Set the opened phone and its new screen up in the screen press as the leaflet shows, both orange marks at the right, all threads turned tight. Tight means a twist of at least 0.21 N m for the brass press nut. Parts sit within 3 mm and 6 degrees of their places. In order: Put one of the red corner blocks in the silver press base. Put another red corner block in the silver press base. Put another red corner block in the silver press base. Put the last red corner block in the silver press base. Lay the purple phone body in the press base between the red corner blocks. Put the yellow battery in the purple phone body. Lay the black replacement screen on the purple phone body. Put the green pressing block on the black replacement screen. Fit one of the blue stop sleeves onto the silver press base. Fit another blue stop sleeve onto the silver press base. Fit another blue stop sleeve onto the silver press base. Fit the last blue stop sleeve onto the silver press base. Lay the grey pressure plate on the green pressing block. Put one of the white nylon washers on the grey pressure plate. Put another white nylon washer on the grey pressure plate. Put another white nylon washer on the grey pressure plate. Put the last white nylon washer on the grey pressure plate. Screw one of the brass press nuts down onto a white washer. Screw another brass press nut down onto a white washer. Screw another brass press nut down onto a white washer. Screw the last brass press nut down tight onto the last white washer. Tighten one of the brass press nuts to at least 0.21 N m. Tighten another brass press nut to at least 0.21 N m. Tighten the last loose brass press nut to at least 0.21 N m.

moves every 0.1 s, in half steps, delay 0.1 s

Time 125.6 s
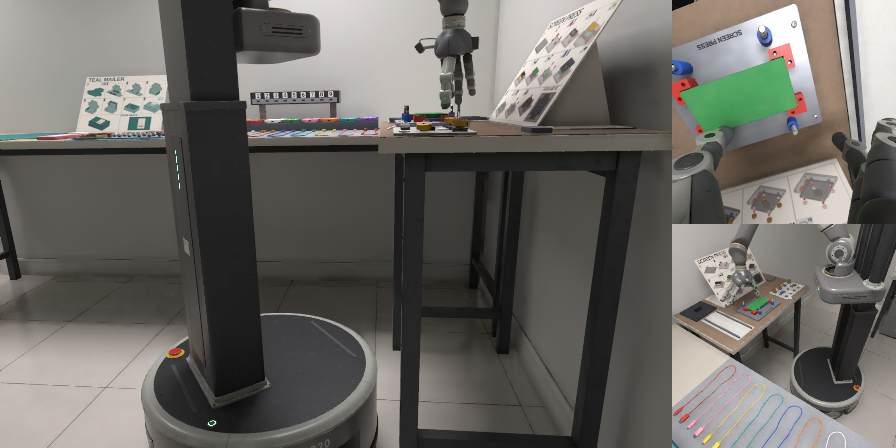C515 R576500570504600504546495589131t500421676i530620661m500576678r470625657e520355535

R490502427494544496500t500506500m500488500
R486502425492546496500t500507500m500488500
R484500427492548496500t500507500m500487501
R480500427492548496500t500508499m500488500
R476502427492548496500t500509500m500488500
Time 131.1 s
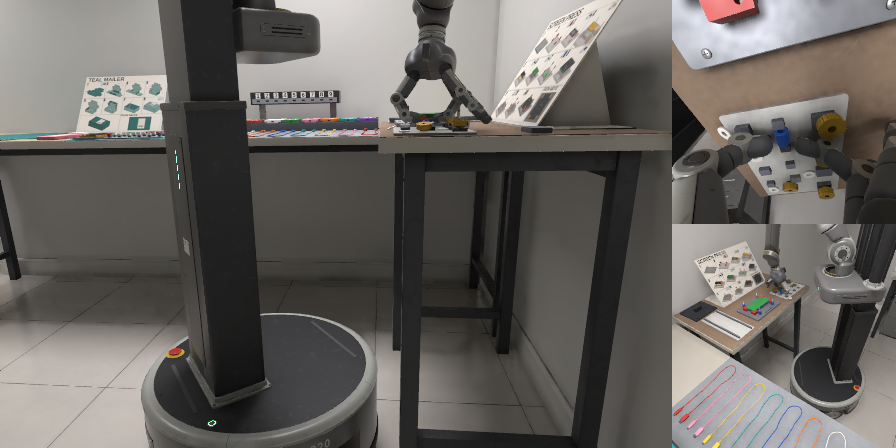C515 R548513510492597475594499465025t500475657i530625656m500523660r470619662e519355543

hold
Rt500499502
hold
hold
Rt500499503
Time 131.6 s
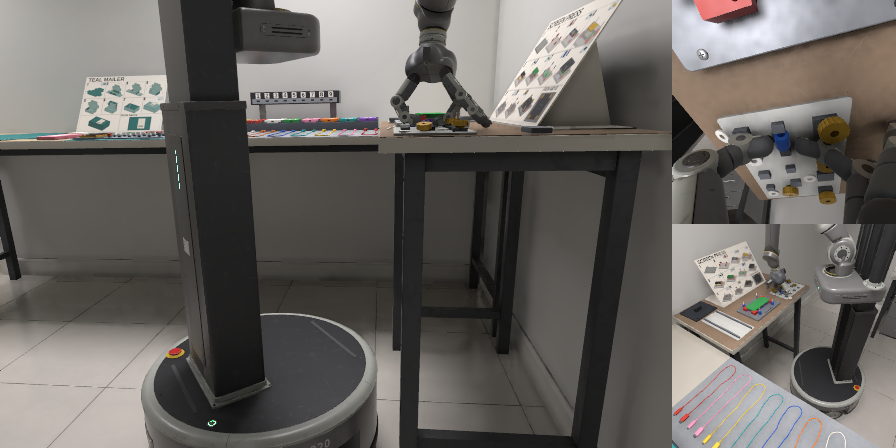C515 R548514510491597476594500465025t500475656i530625656m500523660r470619662e520356543

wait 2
R500504500t500504501m500495500
R500502500
Rt500505500m500495500
Rt500504500m500495500
R502502498m500495500
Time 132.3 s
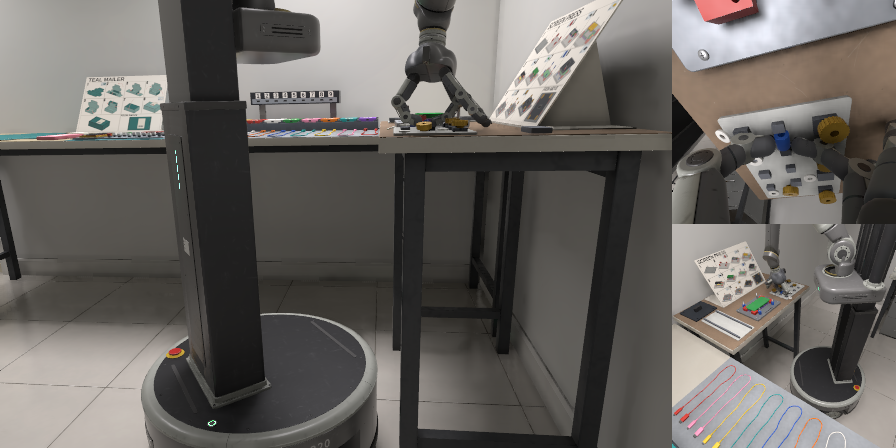C515 R547514510491597476594500465017t500478658i530625656m500519660r470619662e519356543

Rt500504500m500499500
R500502496498492498500t500500499i500498502m500499499r500505496
R500502494498486498500t500501499i500493506m500498499r500502498
R498502492500484496500t500501499i500493506m500496498r500499500
R498502492500484496500i500493506r500498502
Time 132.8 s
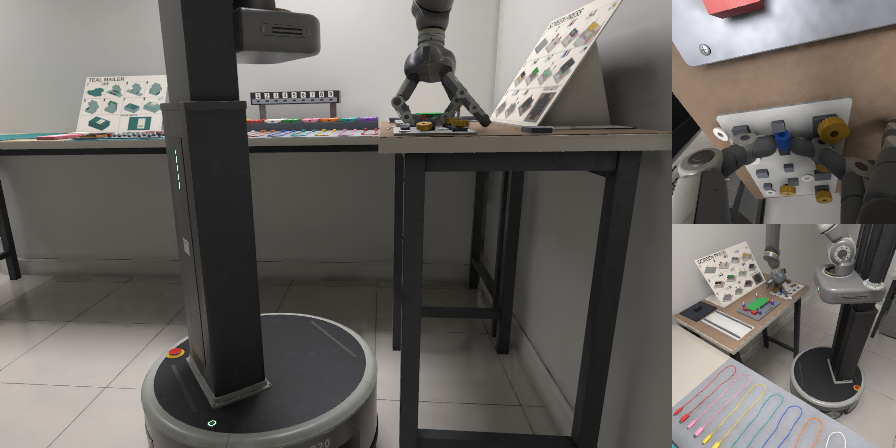C515 R548514510493597475595499470014t500479658i530623658m500517660r470620661e519356543

R498502494i500493505m500497499
R500504498r500502498
Rr500501499
R498504500i500494504
hold
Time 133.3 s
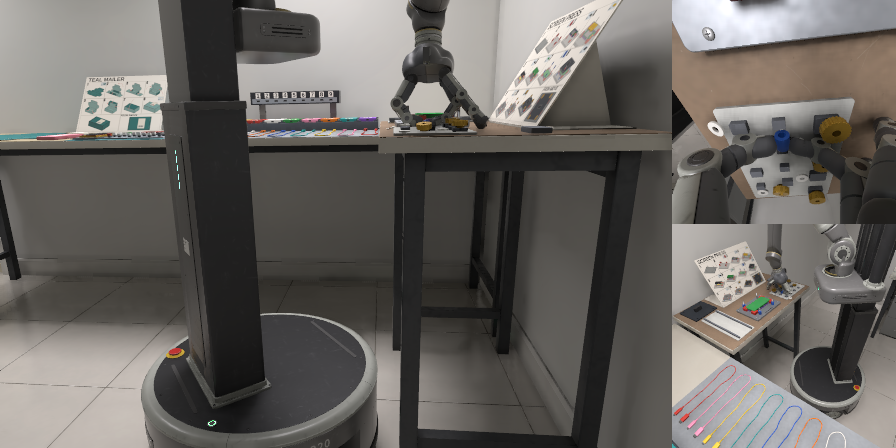C515 R548514508497597475597497476013t500479657i530616664m500516660r470614666e519355543

hold
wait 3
Rt500502500m500496499
Ri500493505m500496498r500501499
R498500498i500492505m500495498r500499500
R498496498i500492505
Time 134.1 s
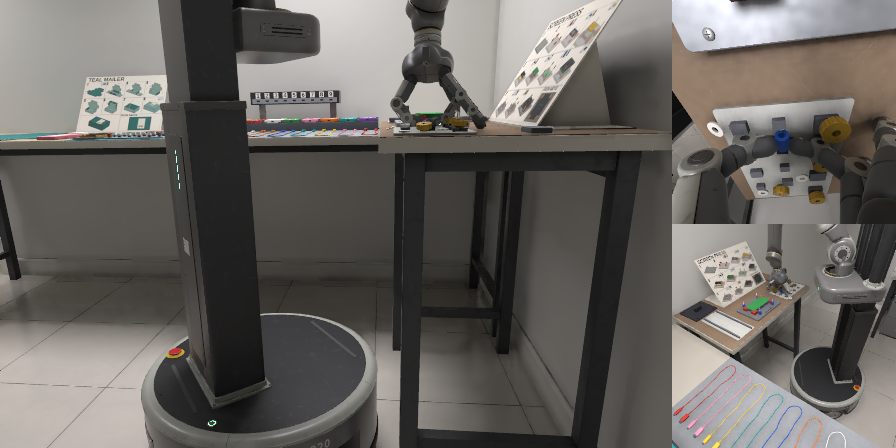C515 R548514508498597475597496476013t500480657i530615665m500516660r470612668e518355543

R498490500t500503499i500492505r500501499
R498484500i500492505
R500476500i500493504m500497499
R500472500i500497502m500498499r500506496
R500482500t500502499i500502499r500508495
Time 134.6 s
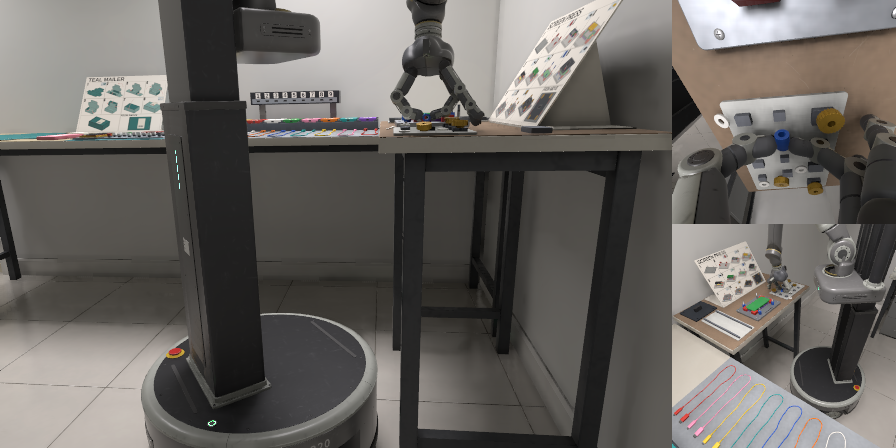C515 R548510508497597475597497476013t500479658i530604671m500515660r470607671e515352542

Ri500504498r500508494
Ri500504497m500497499
hold
Ri500503498r500504496
hold
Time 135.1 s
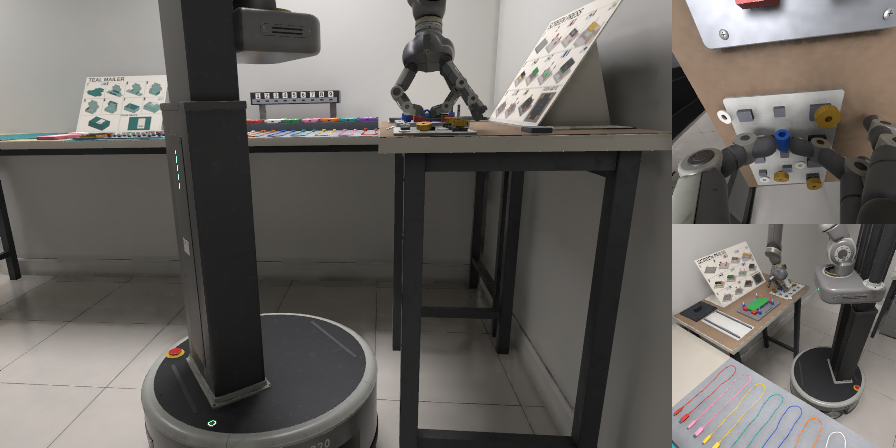C515 R548508508497597475597497476013t500479658i530608669m500516660r470611668e513351542

hold
R504490504506498498500
R507480510514498499500
R511482515522498497500
R517488521528496496500e486482421
R519490523532496494500i500499501e488488421
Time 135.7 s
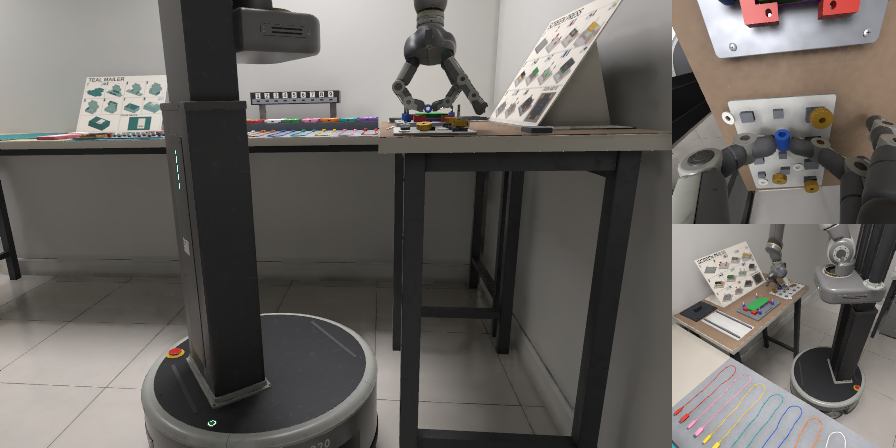C515 R549505511498599484597498477013t500479658i530610668m500516660r470610669e511347533

R519490523534496494500t500503499i500498502m500496498r500505496e492492423
R519492523534496496500i500496503m500495498r500504497e496498424
R523492525536496494500i500494503r500503498e498506422
R525492527540496494500i500495503r500502499e502512422
R523492527542496494500i500495503r500501499
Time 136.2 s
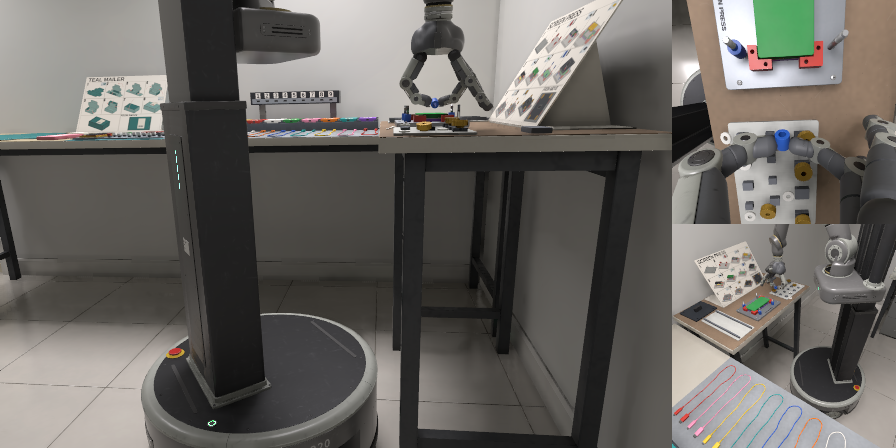C515 R554503518503599515598500481012t500480658i530606670m500515660r470610669e509346514

R524492529540496494500t500503498i500496502
R524492529540496496500
R524492529542494496500r500497502
R523494527542494494500r500496503
R523494527540496494500
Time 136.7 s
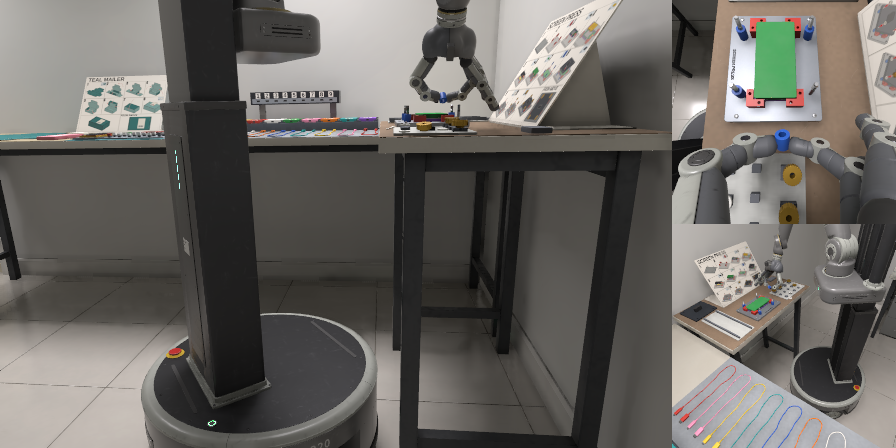C515 R561500528505586550599502487012t500480658i530600673m500515660r470611668e512353493

R522494529540496496500
R524494531540494496500t500503499r500502498
R524496529542494496500
R522496529542494498500r500502499
R522496531540494498500r500496502
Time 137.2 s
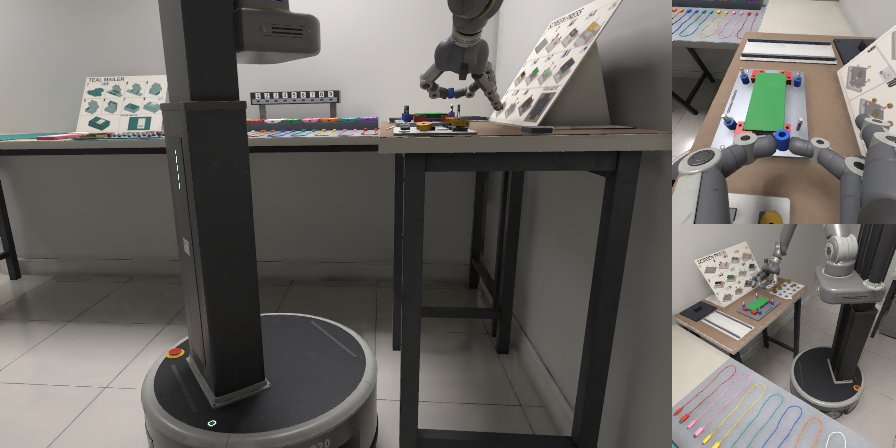C515 R567498536504562579600502493012t500480658i530600673m500515660r470608670e517369473

R522498531538494498500r500496502
R522502529538496498500i500501500r500499501
R521508527534496498500r500497501
R513520519524496499500r500498501
R507526512512498499500t500502499i500501499m500497499r500501499
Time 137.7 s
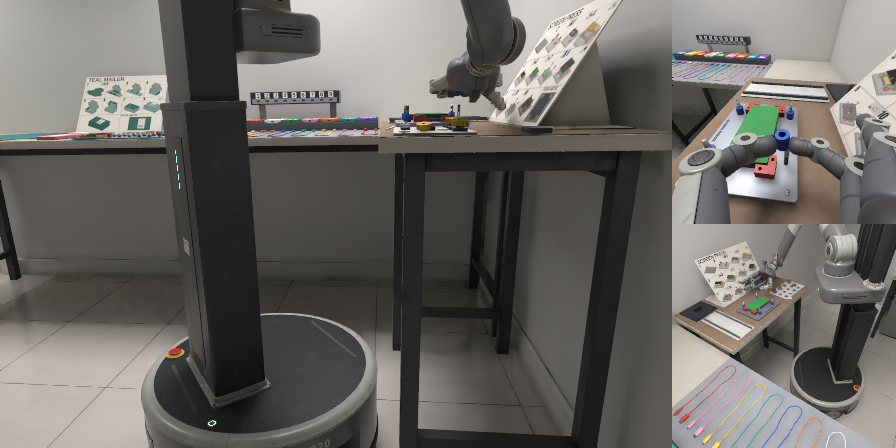C515 R574497545499530595600502500012t500480658i530601673m500515660r470607671e525393461

R502518504i500504498r500502499
R500504500502502500500i500506496r500503498
Ri500506496r500503498
Ri500505497
hold
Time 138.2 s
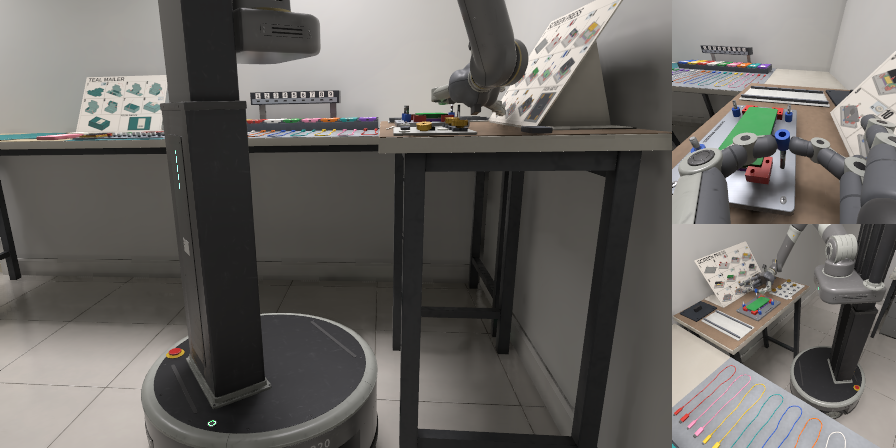C515 R574501546499524597600501501013t500480658i530606670m500516660r470607670e526401459

hold
Rr500502499
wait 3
R500504504r500501499
R500506504
R500506502
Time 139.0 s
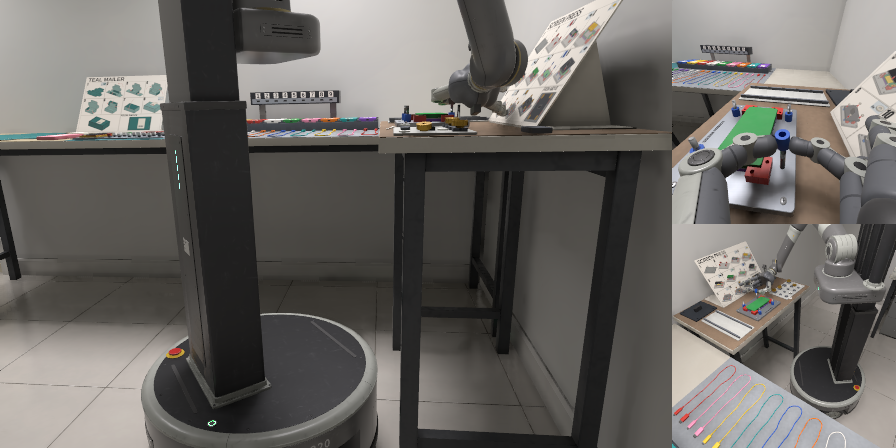C515 R574501547499524597600502501013t500480658i530610668m500516660r470611668e527401459

R500508500r500499500
R500510500
R500508502
R500508502
R500508500
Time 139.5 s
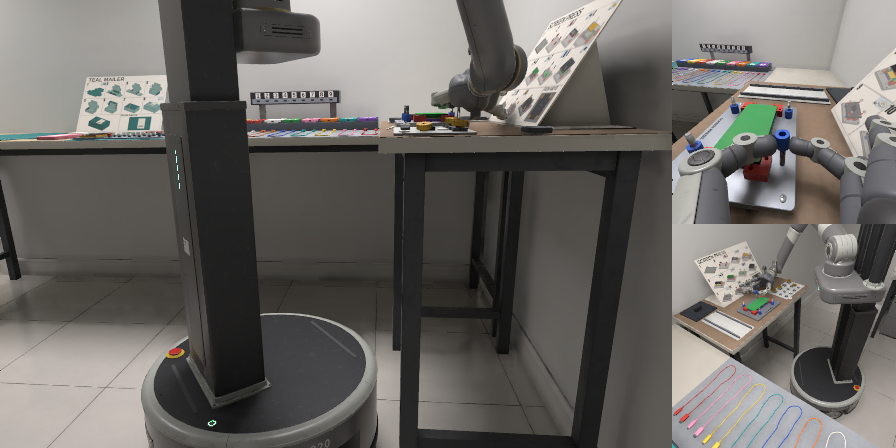C515 R575503547499524597600501501013t500480658i530610668m500516660r470610668e527403459

R500510502
R500508502
Rm500496498
Ri500498501m500495497r500499501
Rm500496498r500498502
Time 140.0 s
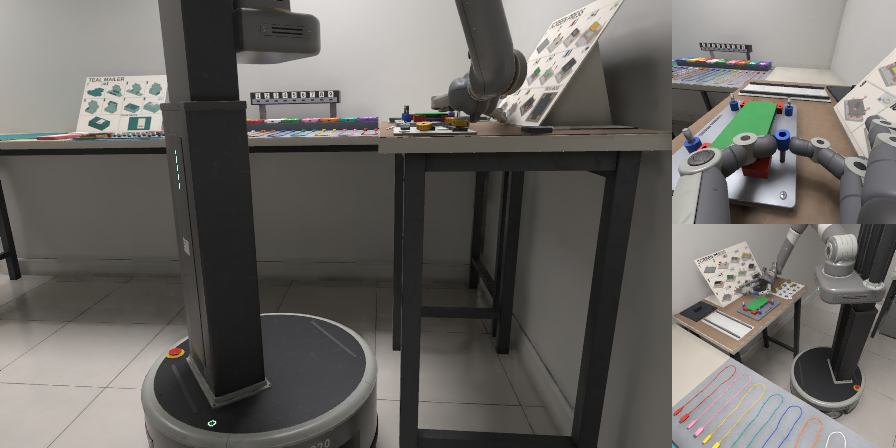C515 R575505547499524597600501501013t500480658i530610668m500516660r470609668e528404459

Ri500499500r500499501
Rt500501500m500498499
Rt500501500m500499500r500501499
R500498500t500499500i500501500m500501500
R500496500t500497500m500502500
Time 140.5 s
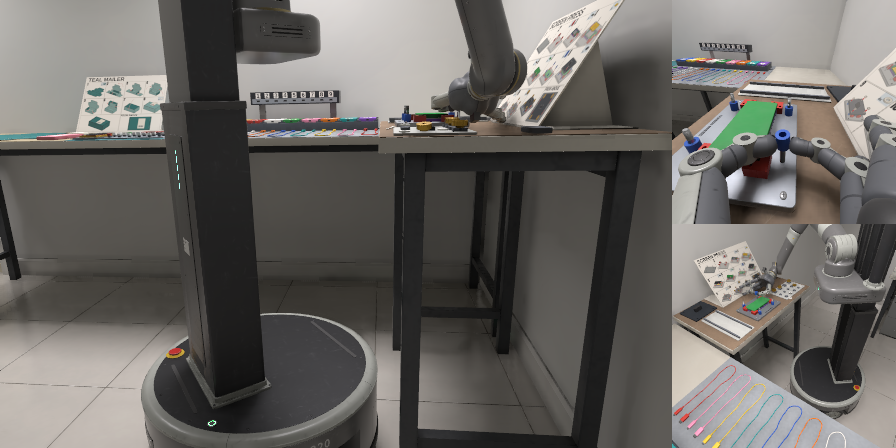C515 R575505547499524597600502501013t500480658i530608669m500516660r470609669e528404459

R500492502t500496500m500503500
R500484502t500494500i500501499m500506500r500502499
R500476500t500497500i500508494r500508494
R498472500i500512492r500511492
R500476500i500511492r500511492
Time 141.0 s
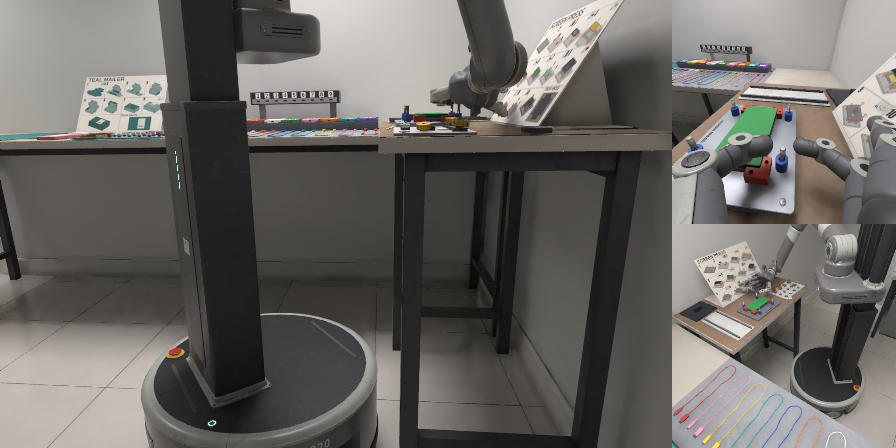C515 R575501547499524597600502501024t500475658i530613666m500522660r470614665e527401459

R500486500i500508494r500508494
hold
Ri500503498r500502498
hold
Rt500499501m500501501
Rt500490510i500501499m500511509
Rt500470519m500534519
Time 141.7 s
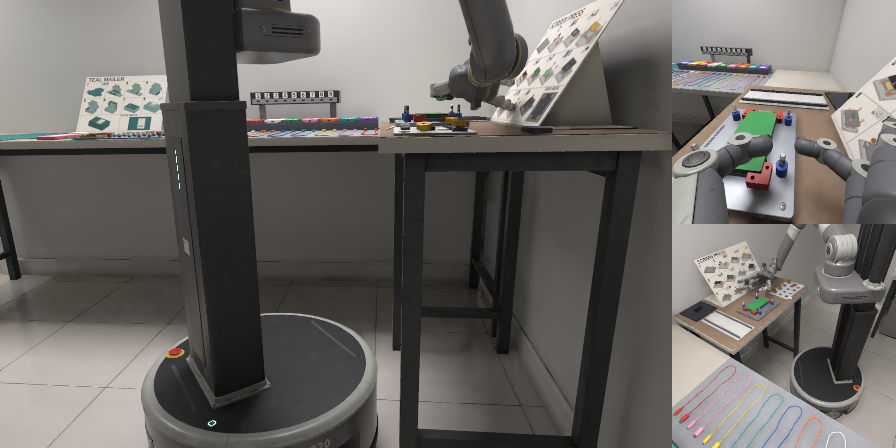C515 R575498547499524597600502501026t500474658i530623658m500523660r470624657e526398459

Rt500449519m500551518
Rt500448509i500502498m500553507
hold
Rt500482497m500517497
Rt500489497
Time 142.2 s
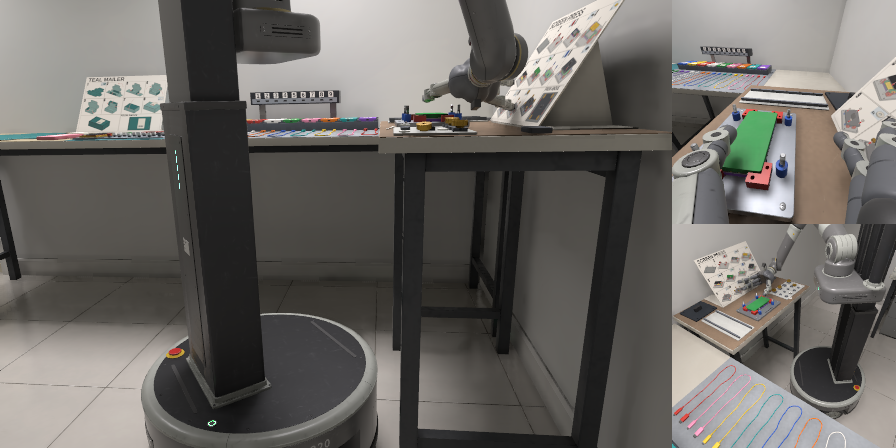C515 R575498547499524597600502501144t500418679i530623659m500585679r470624657e526398459

hold
Rt500496499
R500494500t500505499i500502498m500494500
R500476500t500512500m500488500
R500454500t500511500m500488500
